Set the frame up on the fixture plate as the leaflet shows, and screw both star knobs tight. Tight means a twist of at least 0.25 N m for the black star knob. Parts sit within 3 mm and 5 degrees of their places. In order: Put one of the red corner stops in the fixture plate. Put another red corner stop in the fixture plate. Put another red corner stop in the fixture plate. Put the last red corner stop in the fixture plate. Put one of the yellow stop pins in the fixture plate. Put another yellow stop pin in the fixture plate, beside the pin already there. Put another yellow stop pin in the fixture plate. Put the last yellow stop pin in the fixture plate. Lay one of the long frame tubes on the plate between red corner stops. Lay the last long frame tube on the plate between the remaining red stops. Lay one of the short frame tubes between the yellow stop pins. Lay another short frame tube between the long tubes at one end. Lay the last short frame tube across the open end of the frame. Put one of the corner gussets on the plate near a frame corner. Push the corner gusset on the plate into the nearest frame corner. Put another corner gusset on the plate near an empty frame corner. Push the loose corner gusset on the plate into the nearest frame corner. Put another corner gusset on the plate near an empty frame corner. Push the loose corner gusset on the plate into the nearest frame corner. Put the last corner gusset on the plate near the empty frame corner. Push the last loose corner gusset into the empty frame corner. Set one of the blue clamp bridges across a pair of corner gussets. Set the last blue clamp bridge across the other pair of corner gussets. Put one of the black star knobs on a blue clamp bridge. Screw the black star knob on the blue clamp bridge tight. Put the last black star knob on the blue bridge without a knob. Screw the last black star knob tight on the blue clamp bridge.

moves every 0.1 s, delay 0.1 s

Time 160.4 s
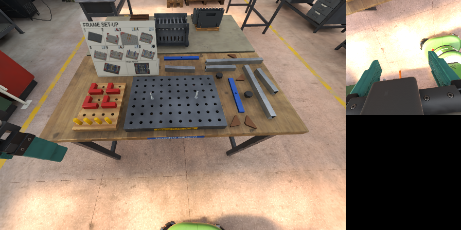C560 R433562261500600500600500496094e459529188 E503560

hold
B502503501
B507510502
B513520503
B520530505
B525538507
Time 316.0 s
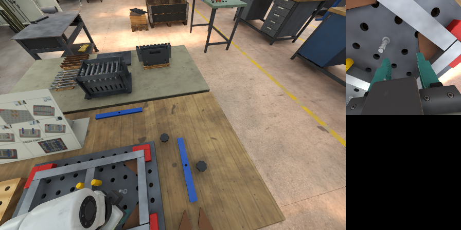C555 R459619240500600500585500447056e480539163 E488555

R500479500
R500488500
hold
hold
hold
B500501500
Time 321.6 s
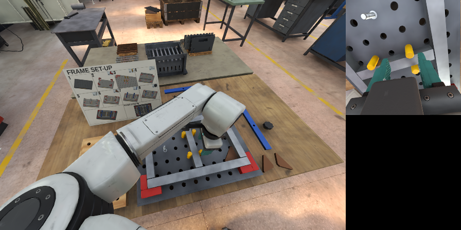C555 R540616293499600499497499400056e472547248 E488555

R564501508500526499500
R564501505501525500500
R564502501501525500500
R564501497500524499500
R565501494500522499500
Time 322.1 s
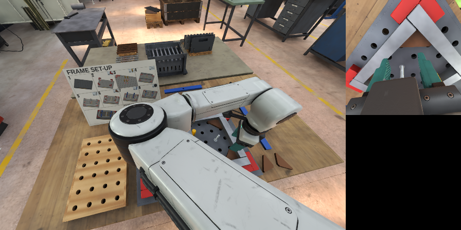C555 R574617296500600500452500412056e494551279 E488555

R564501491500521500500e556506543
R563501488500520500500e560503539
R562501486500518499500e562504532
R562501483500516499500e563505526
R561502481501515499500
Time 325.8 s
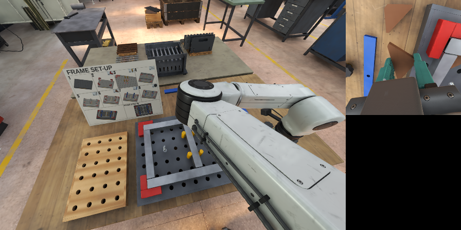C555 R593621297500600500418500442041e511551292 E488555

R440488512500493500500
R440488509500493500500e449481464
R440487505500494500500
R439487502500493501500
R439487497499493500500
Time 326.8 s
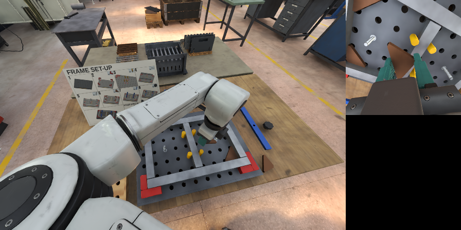C555 R529609295500600500435500424041e468542239 E488555

R444488477500494500500e488507433
R445489474500495501500e493503436
R447496471500495501500e497497438
R450504471500495500500
R460519475500496500500
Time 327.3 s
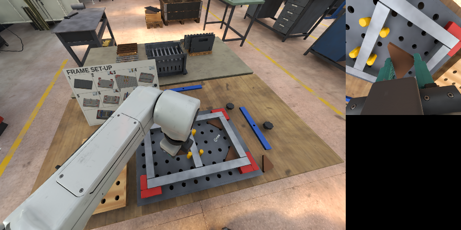C555 R500606280500600501443501418041e466542205 E488555

R473531482499497500500
R486533490
R494527496500499500500
R499515499
hold
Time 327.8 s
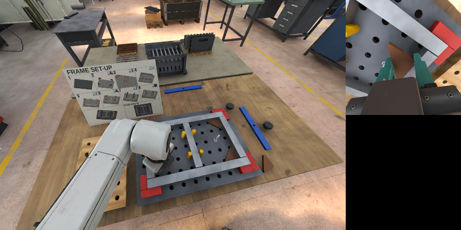C555 R493620275501600500446500416041e468549197 E488555

hold
hold
hold
R501509500500499501500
R502519500
R501523500
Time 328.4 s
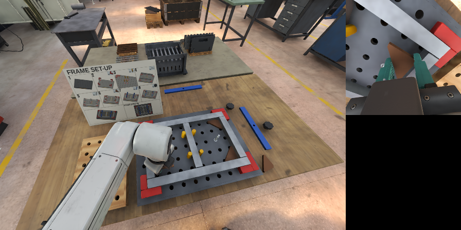C555 R493624275500600500446500416041e469551197 E488555

R500521500
R500517500
R501513500500500500514
R500506500500500500507
hold
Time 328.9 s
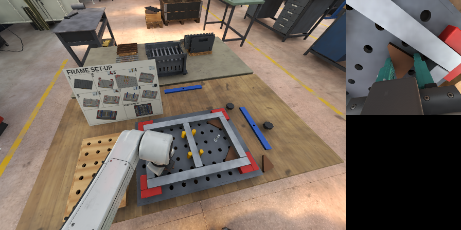C555 R493632275500600500446500416041e470556198 E488555

hold
hold
R501500499
R501499499
R500491500
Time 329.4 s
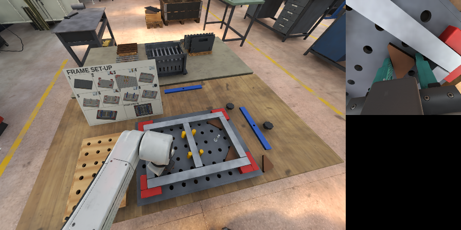C555 R493632275500600500446500416048e470556198 E488555

R502483502
R509486512
R515494524
R518500528
R517504526
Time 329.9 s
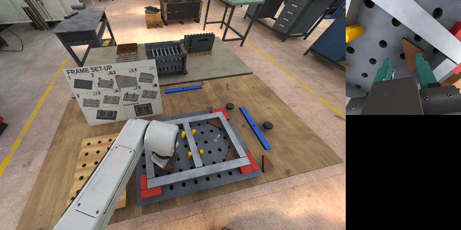C555 R498628283500600500446500416048e469555207 E488555

R511510516
R503514505
R497510495
R494504490
R492500487
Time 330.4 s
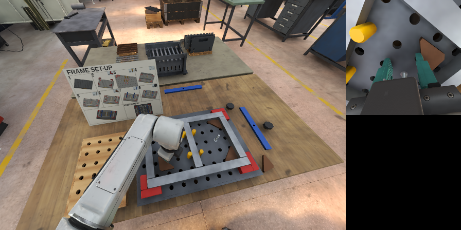C555 R500632285500600500446500416048e469559210 E488555

R491500487
R493500489
R495500492
R498499496
hold
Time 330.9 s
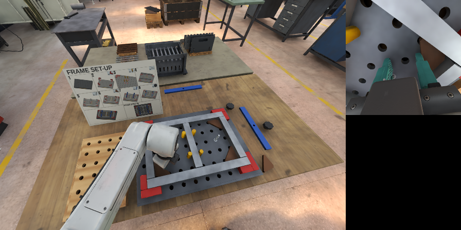C555 R497632280500600500446500416048e470557204 E488555

hold
hold
R500496501
R501490502500500500508
R501479501
R503469501500501500500
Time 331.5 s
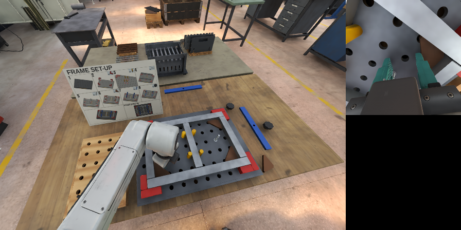C555 R497628281500600500446500416048e469555204 E488555

R511467504500504500500e493480508
R523472508500508500500
R539484514500512500500
R553495518500516500500
R562502517500519500500
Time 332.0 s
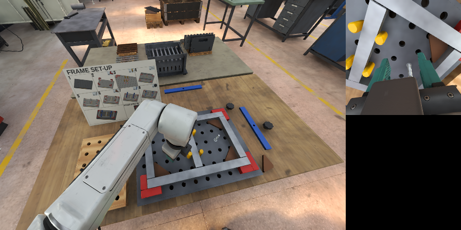C555 R516617288499600500430500429056e467550218 E488555

R565503515500522500500
R565503512500524500500
R566503509500526499500
R566503505500527499500
R566503502500527500500
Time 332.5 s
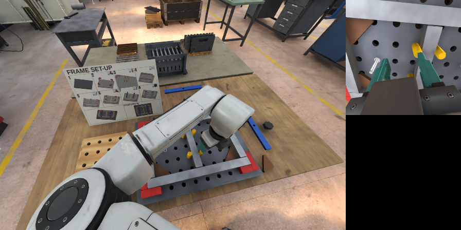C555 R547618293500600500407500463056e476555251 E488555

R566503498500527500500
R566503495500527500500
R565503491500526499500
R565503488500525499500
R564502485500523500500
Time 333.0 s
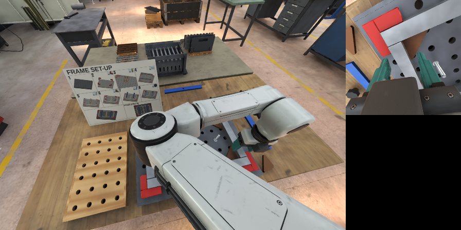C555 R585620289500600500401500515056e500560280 E488555

R563502483500521500500
R560503480500518499500
R553504480500515499500
R537509485500510500500
R521513491500506500500
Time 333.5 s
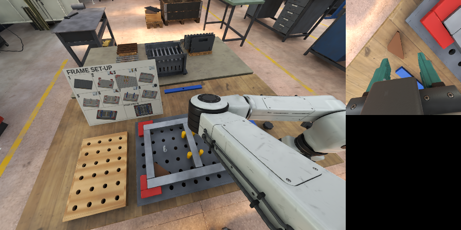C555 R610623281499600500408500540056e529564296 E488555

R508510496500503499500
hold
R500500500
hold
R500501500
R500510500501499500500
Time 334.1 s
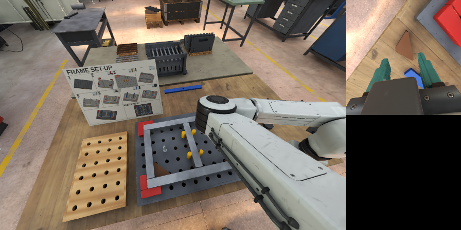C555 R612626280500600500409500542056e531566296 E488555

R500521500501497500500
R500529499500497500500
R500530499500497500500
R500527499
R500520500500499500474
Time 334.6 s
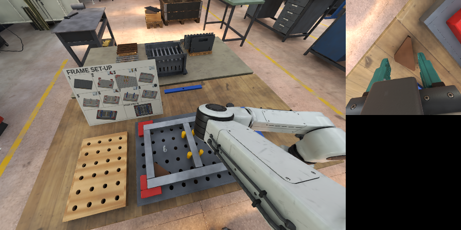C555 R613639280500600500408500538056e531572292 E488555

R500511500
hold
hold
hold
R500500500
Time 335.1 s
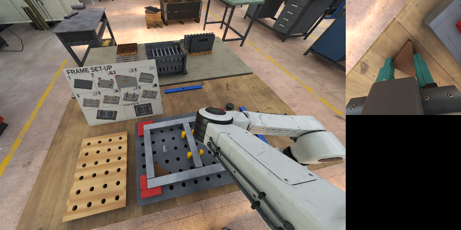C555 R613642280500600500408500538041e531573291 E488555

hold
hold
R499484500500497500500
R497467501500492500500
R488455505500484500500
R476452510500477500500
